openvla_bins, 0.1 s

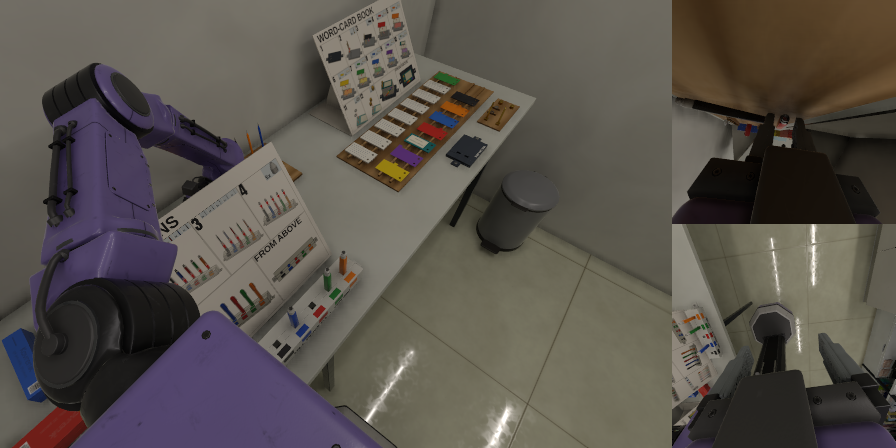R 346 84 257, 0 59 81, 81 48 -34, 94. L -337 40 769, -37 92 13, 88 39 -28, 28. Base. Head 36 54. Camera 673, 0 -59 -81

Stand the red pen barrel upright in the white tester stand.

128 128 128 128 128 128 255 128 128 128 128 128 128 0 128 128 128 128 128
